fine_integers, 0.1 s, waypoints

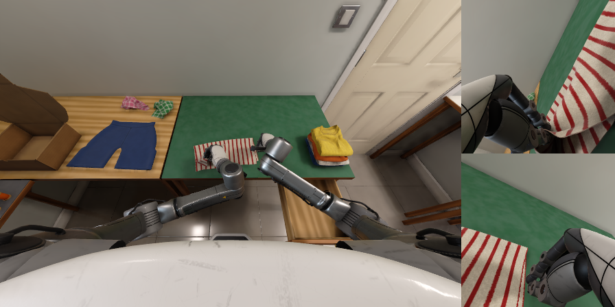R 582 -145 854, 11 15 -98, 98 -16 9, 0, tips 18 46 133, 26 57 136, 6 53 135, -11 55 131. L 530 101 858, 26 57 -78, -93 -7 -37, 0, tips 17 -42 135, 26 -54 136, 7 -52 135, -11 -52 131. Base. Head 0 56. Camera 126 -1 1497, 56 0 -83, 0 -100 0
58228,-14504,85368,-23426,-20072,-2890,0,1794,4633,13308,2583,5655,13608,586,5291,13484,-1137,5538,13138,52978,10080,85823,-19136,15767,2161,0,1706,-4208,13503,2561,-5375,13563,683,-5215,13548,-1131,-5158,13145,0,0,0,25,9785

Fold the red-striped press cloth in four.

58223,-14476,85309,-23497,-19981,-2871,31,1800,4761,13196,2466,5384,13538,650,5522,13540,-1136,5545,13137,52936,10088,86128,-20001,17400,1574,0,2276,-8196,11400,1879,-3122,12412,501,-3942,12809,-1131,-5180,13143,-9,49,0,65,9776
